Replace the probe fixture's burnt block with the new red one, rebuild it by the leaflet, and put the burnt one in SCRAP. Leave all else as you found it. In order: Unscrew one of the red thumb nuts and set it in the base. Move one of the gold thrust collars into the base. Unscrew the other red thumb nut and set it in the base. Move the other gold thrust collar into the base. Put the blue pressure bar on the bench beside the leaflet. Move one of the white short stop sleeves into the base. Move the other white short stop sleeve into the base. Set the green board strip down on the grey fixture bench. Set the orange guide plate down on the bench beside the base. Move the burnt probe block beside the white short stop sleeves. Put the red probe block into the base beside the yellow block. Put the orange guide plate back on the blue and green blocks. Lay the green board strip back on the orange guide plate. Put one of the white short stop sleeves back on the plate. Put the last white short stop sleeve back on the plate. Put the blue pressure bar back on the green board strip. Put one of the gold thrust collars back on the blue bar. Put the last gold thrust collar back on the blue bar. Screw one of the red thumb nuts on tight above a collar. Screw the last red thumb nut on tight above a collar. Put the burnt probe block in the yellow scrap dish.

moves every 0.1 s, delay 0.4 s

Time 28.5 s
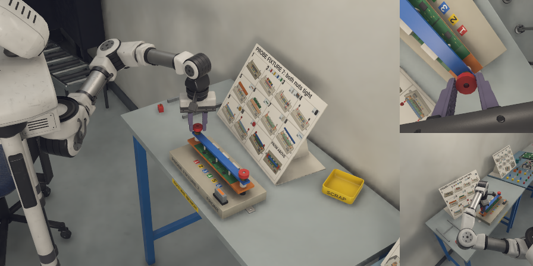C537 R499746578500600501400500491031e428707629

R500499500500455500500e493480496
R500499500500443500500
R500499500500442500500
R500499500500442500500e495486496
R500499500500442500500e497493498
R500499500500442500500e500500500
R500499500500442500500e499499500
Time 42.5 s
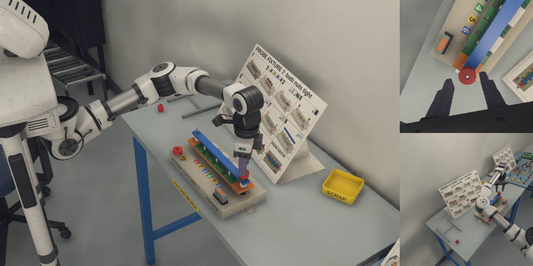C537 R533740524500600500522500597043e475705588

R500503500
hold
R500500500500500500460
R500500500500500500460
R500500500500500500460
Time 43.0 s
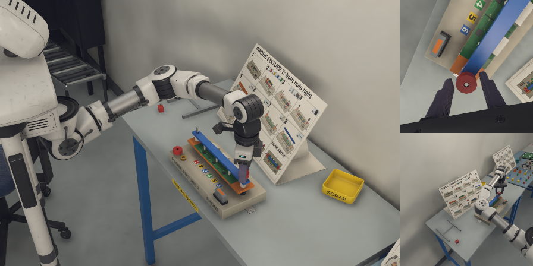C537 R533747524500600500522500597043e475709589

hold
R500500500500500500464
hold
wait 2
R500500500500476500500
R500500500500451500500
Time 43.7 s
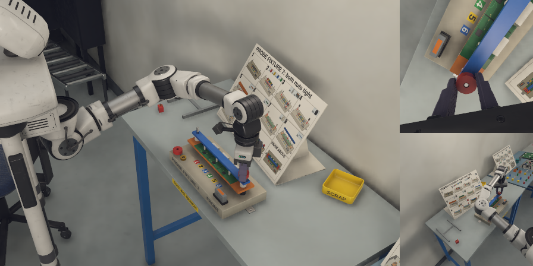C537 R533747524500600500522500597030e475709589

R500499500500436500500
R500499500500436501500
R500499500500436500500
R500499500500436500500
R500499500500435500500
R500499500500435500500
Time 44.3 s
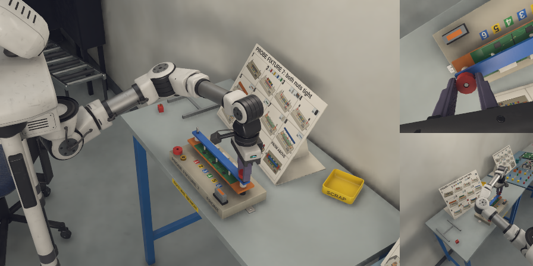C537 R533747524500600501459500591030e474706589

R500499500500436500500
R501499500500436500500
R501499500500436500500e498495499
R501499500500436500500e500499499
R500499499500436500500e500502501
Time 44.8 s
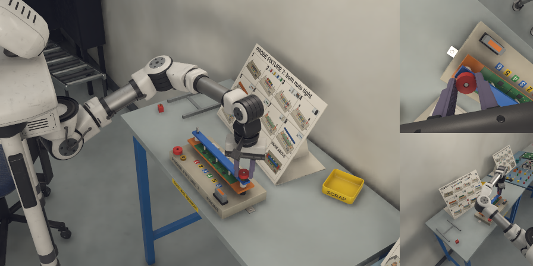C537 R533747524500600501400500504030e472700589

R500499499500435500500e500502501
R501499500500435500500
R501499500500436500500e499499500
R501499500500436499500e500500500
R501499500500436499500e500501501
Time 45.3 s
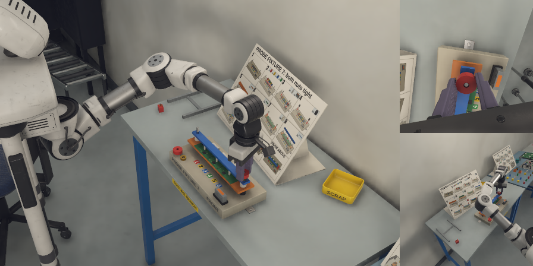C537 R533747524499600501451500413030e471697588

R501499500500435499500e501502501
R501499500500435499500
R501499500500436499500e500501500
R501499500500436500500e500501500
R501499500500436500500
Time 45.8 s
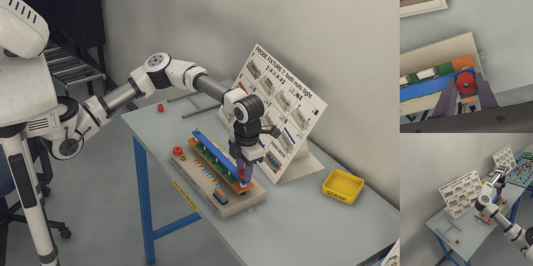C537 R533747524499600501556501417030e471697588

R501499500500439500510
R501499500500460500508
R501499500500483500500
hold
hold
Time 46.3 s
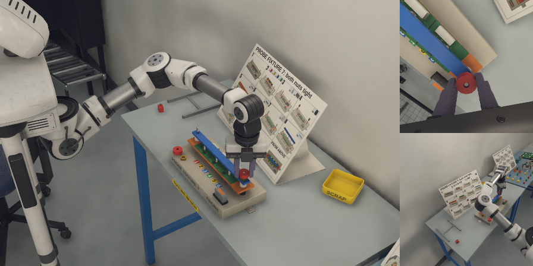C537 R533746524499600500599501513030e471697588

hold
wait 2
R499500500500525500500
R499500500500549500500
R500501500500563500500
R500501500500564500500
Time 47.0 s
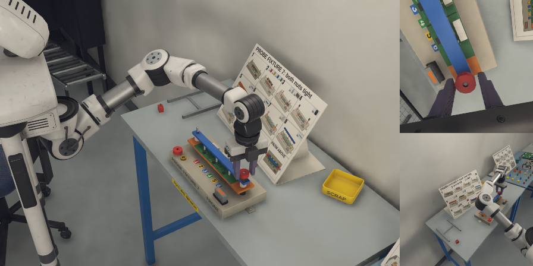C537 R533746524499600500593500538038e470694588

R500500500500564499500
R500500500500564499500e505515502
R500500500500564500500
R500500500501564500500
R500500500500564500500
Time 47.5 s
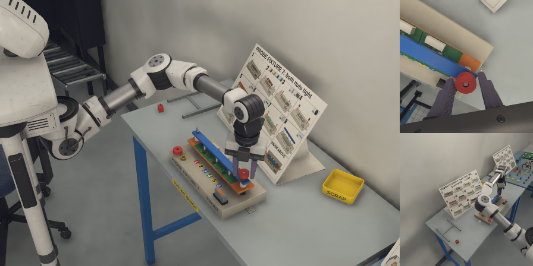C537 R533746524499600500593501464038e472699588

R500500500500564500500
R500501500500564500500
R500500500500564500500e500500500
R500500500500564500500
R500499500500564500500
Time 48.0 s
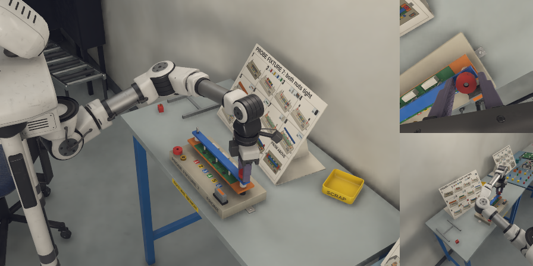C537 R533746524500600501509501400038e474705589

R500501500500565500500e502504499
R500501500500565500500e498496501
R500500500500564500500
R500499500500564500500
R500500500500564500500e500500500
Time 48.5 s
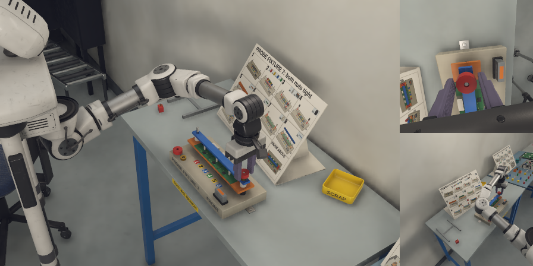C537 R533746524500600501415500447038e475708589

R500500500500564500500e498494500
R500499500500564500500
R500500500500564500500
R500501500500564500500e501502500
R500500500500564500500e499496500
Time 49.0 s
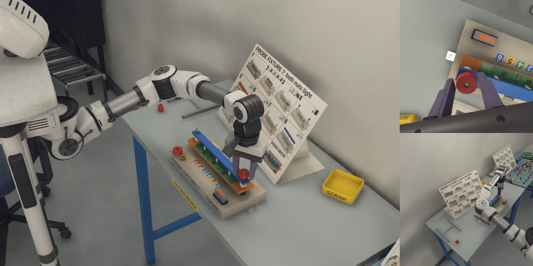C537 R533746524500600500415500553038e475708589

R500499500500564500500
R500500500500560500462
R500501500500540500500
hold
hold
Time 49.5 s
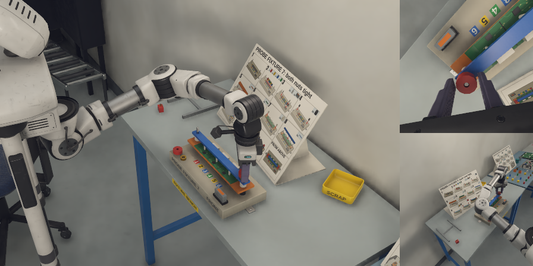C537 R533746524500600500509500600038e475707589

hold
hold
hold
hold
R500500500500476500500
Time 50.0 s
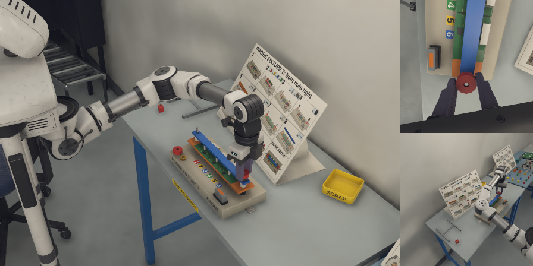C537 R533746524500600500561500579030e475709589

R500500500500451500500
R500500500500437500500
R500500500500436500500
R500500500500436500500
R500500500500436500500e495485499
R500500500500436500500
R500500500500436500500
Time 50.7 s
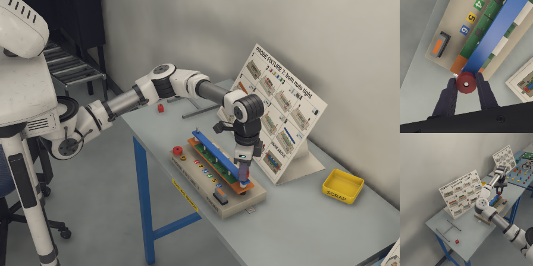C537 R533746524500600500513500599030e474707589

R500500500500436500500
R500500499500436500500
R500500499500436500500e499497499
R500500499500436500500
R501500500500436500500e499497499
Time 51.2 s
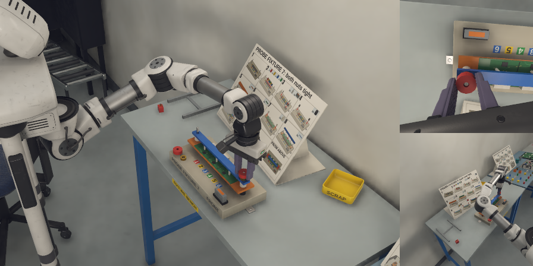C537 R533746524500600500417500556030e472700589

R501500500500435500500e501501500
R501500500500435500500
R501500499500436500500e501504501
R501500499500436500500
R501500499499436500500e500501500
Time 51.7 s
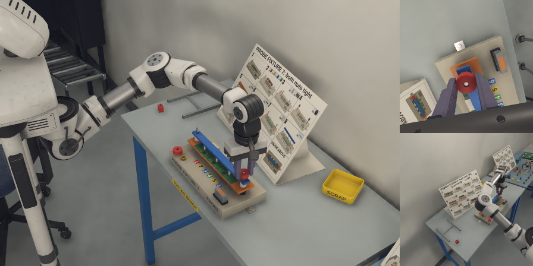C537 R533746524500600501413500451030e471697588

R501500500500436500500e501503500
R501500500500436500500
R501500500500436499500e501502501
R501500500500435499500e500501501
R501500500500436499500
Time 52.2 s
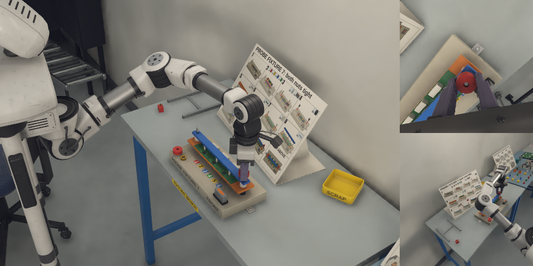C537 R533746524499600501505501400030e471697588

R501500500500436499500e500501500
R501500500500436499500
R501500500500439499510
R501500500500460499508
R501500500500483499500
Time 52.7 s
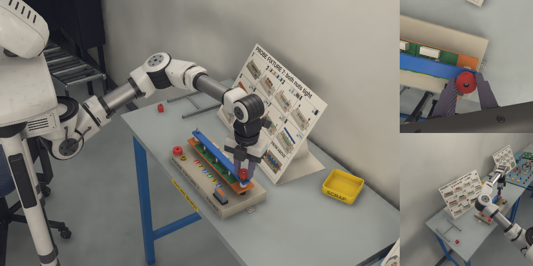C537 R533746524499600501591501460030e471697588

R500500500
hold
hold
hold
hold
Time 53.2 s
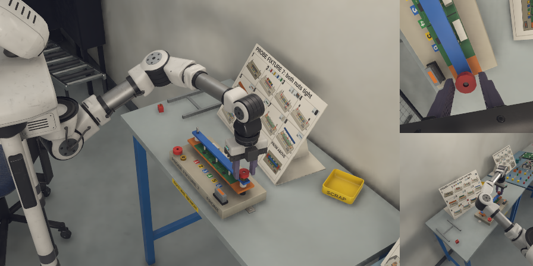C537 R533746524500600500593500537040e470695588

hold
R500500500500525500500
R500500500500549500500e506515503
R500500500500563501500
R500500500500564500500
R500500500500564500500
R500501500500564500500
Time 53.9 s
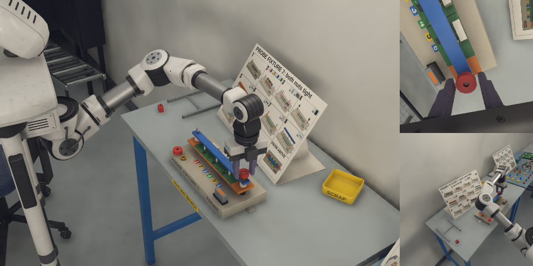C537 R533746524500600501596500528038e470695588

R500501500501564500500
R500501500500564500500
R500499500500564500500
R500500500500564500500
R500500500500564500500
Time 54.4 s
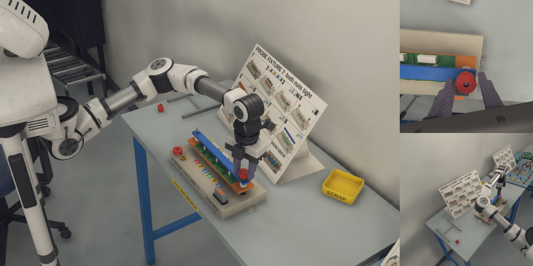C537 R533746524499600500569501427038e473703589

R500500500500564500500e499499501
R500500500500564500500
R500500500500565500500
R500501500500565500500e500500500
R500500500500564500500e499497500
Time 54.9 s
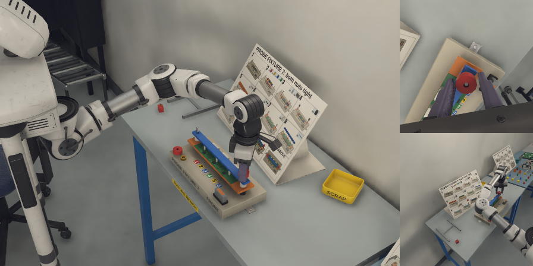C537 R533746524500600501466501406038e475707589

R499499500500564500500
R500500500500564500500
R501501500500564500500e499496500
R500500500500564500500
R500499500500564500500
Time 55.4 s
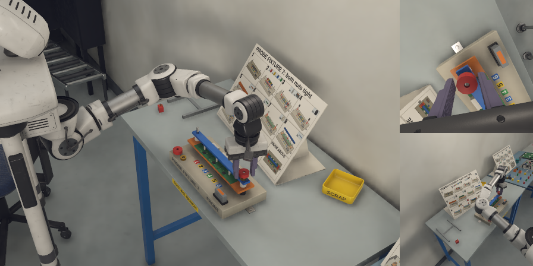C537 R533746524500600501401500489038e475707589

R500500500500564501500e501505500
R500500500500564500500e498494500
R500500500500564500500
R500500500500564500500
R500501500500560500462
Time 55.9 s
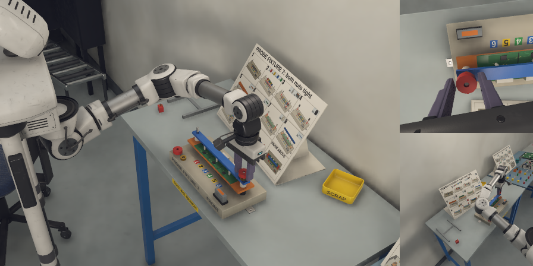C537 R533746524500600500446500584038e475708589

R500500500500540500500
hold
hold
hold
hold
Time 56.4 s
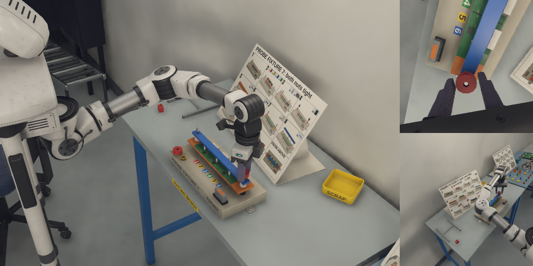C537 R533746524499600500549500587038e475709589

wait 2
R500500500500476500500
R500500500500451500500
R500500500500437500500
R500500500500436500500
R500500500500436500500
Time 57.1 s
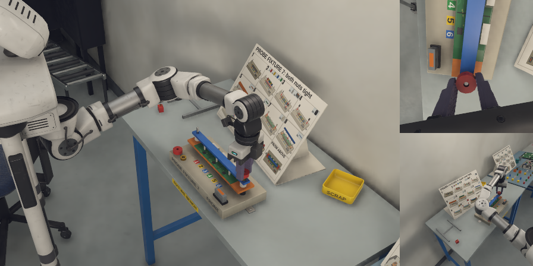C537 R533746524499600500561500579030e475709589

R500500500500436500500
R500500500500436500500
R500500500500436500500
R500500499500436500500
R500500499500436500500e495484497
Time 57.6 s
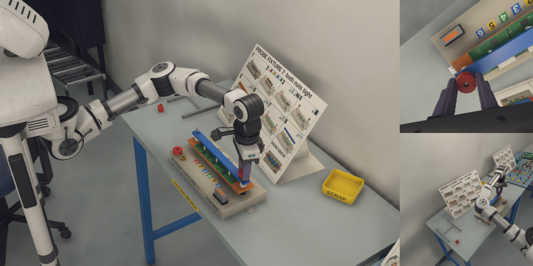C537 R533746524500600500469500595030e474705589

R500500499500435500500
R500500499500435500500e499495498
R501500499500436500500
R501500499500436500500e501502500
R501500499500436500500e501502500
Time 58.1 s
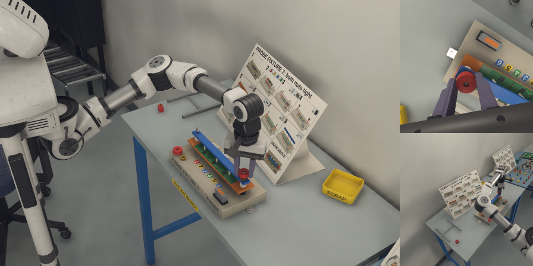C537 R533746524500600500401500515030e472699589

R501500499500436500500
R501500499500436500500e501502499
R501500499500436500500
R501500500500436500500e502506501
R501500500500436500500e501502500
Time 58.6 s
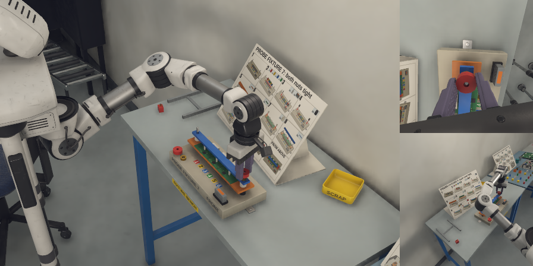C537 R533746524500600501442501418030e471697588

R501500500500435500500e500500500
R501500500500435499500e500500500
R501500500500436499500
R501500500500436500500
R501500500500436500500e498494499
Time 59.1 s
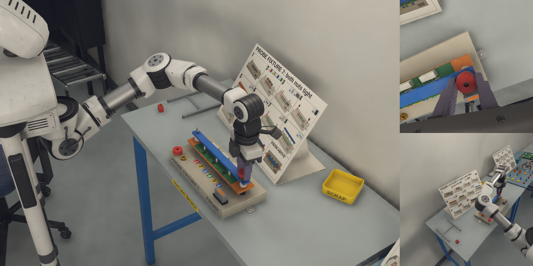C537 R533746524499600501547501412030e472698588

R501500500500440500510e501502500
R501500500500460500508
hold
hold
R500500500500500500500
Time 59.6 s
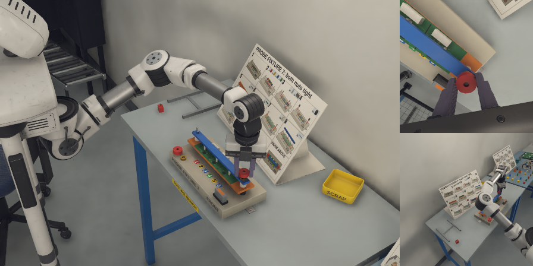C537 R533746524499600501600501503030e471695588

hold
hold
hold
R500500500500525500500
R500500500500549500500
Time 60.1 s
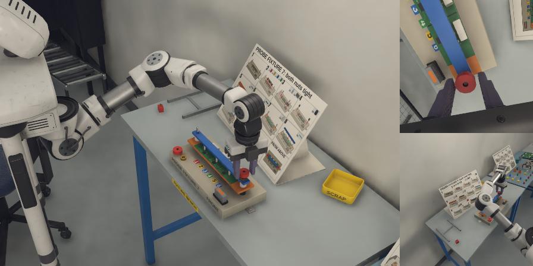C537 R533746524499600500593500538038e471696588

R500500500500563500500
R500500500500564500500
R500500500500564500500e505516502
R500501500500564500500
R500501500500564500500
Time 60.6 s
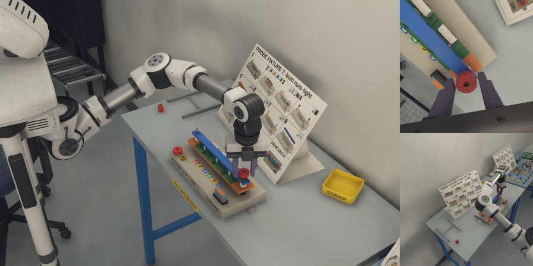C537 R533746524499600501600501496038e471697588

R500500500500564500500
R500500500500564500500
R500500500500564500500
R500500500500565500500e500501501
R500500500500565500500
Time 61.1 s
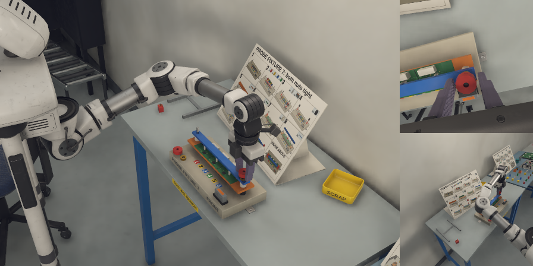C537 R533746524499600501541501409038e474704589

R500500500500564500500
R500501500500564500500e501502500
R500500500500564500500e498493500
R500499500500564500500
R500499500500564500500
